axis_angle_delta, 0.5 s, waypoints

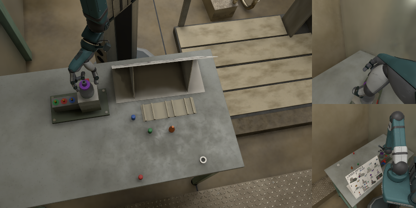R 201 -439 251, 53 -24 -82, -41 -91 0, 37, tips 15 11 124, 15 82 125, 7 44 74. Base. Camera 647 -678 1296, -18 32 -93, 75 65 8

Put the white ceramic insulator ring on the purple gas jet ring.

position: 18.0 -0.3 0.9; rotation: -0.02 -0.06 1.00 18.0; gripper: 3.7; thumb: -0.1 0.0 0.0; index: 0.1 0.1 0.0; middle: 0.0 0.0 0.0
base: 0.0 0.0 0.0
